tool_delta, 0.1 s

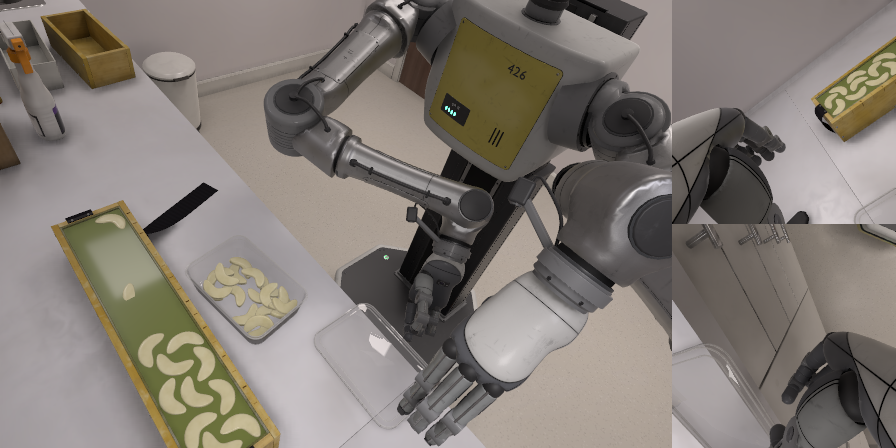R 216 628 339, -34 9 -93, 3 100 9, 12, tips 16 31 122, 18 71 123, 7 47 80, -11 44 71. L 185 424 186, 0 100 0, 77 0 64, 104, tips 9 10 133, 25 -112 135, 7 -113 135, -11 -113 131. Camera 632, 11 74 67, 99 -14 0

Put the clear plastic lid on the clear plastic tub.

R503500504500500500499t500500500i500499500m500499500r501500500 L500500500
